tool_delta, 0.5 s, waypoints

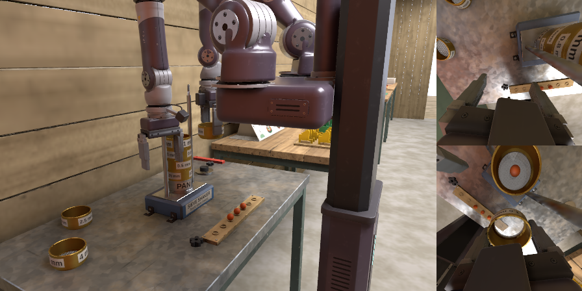R -25 196 999, 0 100 0, -41 0 91, 81. L -157 254 840, 1 100 0, 77 -1 64, 94. Base. Camera 1210, 0 24 97, 100 2 0

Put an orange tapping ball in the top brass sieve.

R560483464499500500488 L541443535500500520500 B500500500
